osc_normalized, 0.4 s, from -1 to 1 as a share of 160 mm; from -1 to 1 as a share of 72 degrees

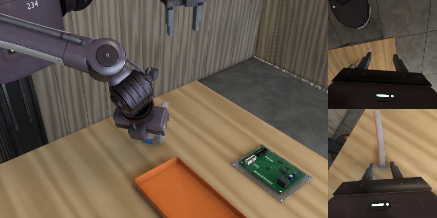R 575 17 24, -19 41 -89, 91 42 -1, 46. L 492 252 199, -4 4 -100, 46 89 1, 63. Camera 1022 -454 570, -52 62 -58, 76 65 0

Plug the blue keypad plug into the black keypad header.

[0.007, -0.026, 0.079, 0.000, 0.000, 0.000, 0.17, 0.077, -0.215, -0.097, 0.031, 0.036, -0.440, 0.16]
